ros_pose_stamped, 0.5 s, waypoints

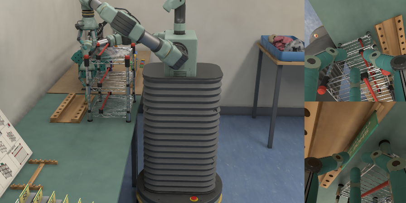R 599 -200 114, 0 26 -97, -100 0 0, 22, tips 0 -19 147, 17 10 146, -16 10 146. L 475 232 453, 0 0 -100, 99 12 0, 30, tips 0 23 147, 20 -11 147, -20 -12 147. Base. Camera 79 2044 850, 4 -94 -35, -100 -5 0
right_pose: {position: {x: 0.5989, y: -0.2002, z: 0.1138}, orientation: {x: -0.701, y: 0.701, z: 0.094, w: 0.091}}
right_gripper: {position: 0.0222}
right_thumb: {thumb_x: 0.0000, thumb_y: -0.0192, thumb_z: 0.1468}
right_index: {index_x: 0.0168, index_y: 0.0097, index_z: 0.1465}
right_middle: {middle_x: -0.0161, middle_y: 0.0095, middle_z: 0.1463}
left_pose: {position: {x: 0.4751, y: 0.2315, z: 0.4529}, orientation: {x: -0.664, y: -0.748, z: 0.001, w: 0.000}}
left_gripper: {position: 0.0301}
left_thumb: {thumb_x: 0.0000, thumb_y: 0.0227, thumb_z: 0.1471}
left_index: {index_x: 0.0204, index_y: -0.0114, index_z: 0.1467}
left_middle: {middle_x: -0.0199, middle_y: -0.0117, middle_z: 0.1466}
base: {forward: 0.0000, left: 0.0000, turn_left: 0.000}

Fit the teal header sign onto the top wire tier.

right_pose: {position: {x: 0.6001, y: -0.2029, z: 0.0762}, orientation: {x: -0.701, y: 0.701, z: 0.094, w: 0.092}}
right_gripper: {position: 0.0125}
right_thumb: {thumb_x: 0.0000, thumb_y: -0.0132, thumb_z: 0.1468}
right_index: {index_x: 0.0133, index_y: 0.0077, index_z: 0.1465}
right_middle: {middle_x: -0.0126, middle_y: 0.0075, middle_z: 0.1463}
left_pose: {position: {x: 0.4753, y: 0.2313, z: 0.4529}, orientation: {x: -0.664, y: -0.748, z: 0.000, w: 0.000}}
left_gripper: {position: 0.0300}
left_index: {index_x: 0.0202, index_y: -0.0113, index_z: 0.1467}
left_middle: {middle_x: -0.0198, middle_y: -0.0118, middle_z: 0.1466}
base: {forward: 0.0000, left: -0.0001, turn_left: 0.000}
